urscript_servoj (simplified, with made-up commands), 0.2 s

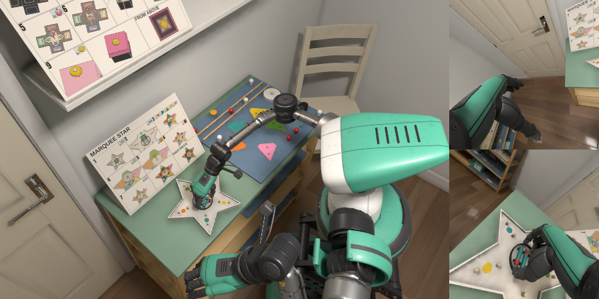R joints 88 40 -84 98 83 -51 -6, 543 -19 32, 1 2 -100, 47 88 2, 37, tips 15 11 125, 15 82 125, 6 44 73, -10 40 62, -22 41 57. L joints 139 77 -67 107 92 -115 37, 382 371 427, 0 0 -100, -99 -16 0, 96, tips 15 12 123, 21 -106 124, 4 -106 125, -13 -107 122, -28 -104 102. Torso joints 181. Base. Camera 316 587 1158, 15 -61 -78, -97 -23 0
right: servoj([1.5373, 0.6895, -1.4654, 1.7049, 1.4452, -0.8830, -0.1007])
right: rq_move(157)
right: set_thumb([0.015, 0.011, 0.125])
right: set_index([0.015, 0.082, 0.125])
right: set_middle([0.006, 0.044, 0.073])
right: set_ring([-0.010, 0.040, 0.062])
right: set_little([-0.022, 0.041, 0.057])
left: servoj([2.4223, 1.3526, -1.1661, 1.8699, 1.6089, -2.0105, 0.6403])
left: rq_move(0)
left: set_thumb([0.015, 0.012, 0.123])
left: set_index([0.021, -0.106, 0.124])
left: set_middle([0.004, -0.106, 0.125])
left: set_ring([-0.013, -0.107, 0.122])
left: set_little([-0.028, -0.104, 0.102])
set_torso([0.181])
set_base([0.000, 0.000, 0.0000])

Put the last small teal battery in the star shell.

right: servoj([1.5384, 0.6908, -1.4648, 1.7074, 1.4453, -0.8843, -0.0992])
right: rq_move(156)
right: set_middle([0.006, 0.044, 0.074])
right: set_ring([-0.010, 0.040, 0.064])
right: set_little([-0.022, 0.041, 0.058])
set_base([0.000, 0.000, 0.0005])
